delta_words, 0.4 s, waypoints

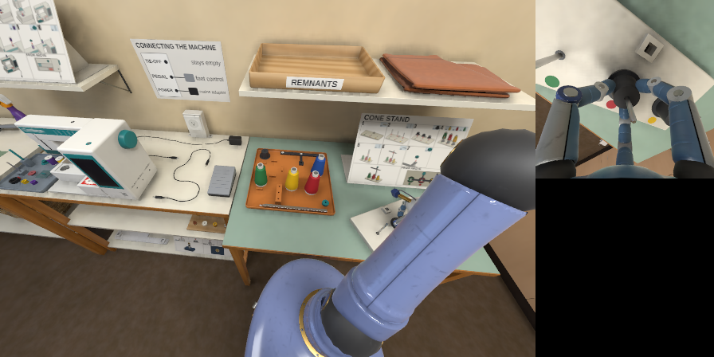R 486 616 315, 1 99 14, 93 -6 35, 32, tips 0 -22 146, 21 13 146, -21 13 146. Base. Camera 1469, 0 77 64, 100 0 0

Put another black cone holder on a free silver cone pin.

R down 2 tipaway 0 close 15t500503499i495498499m505498498 B500500500
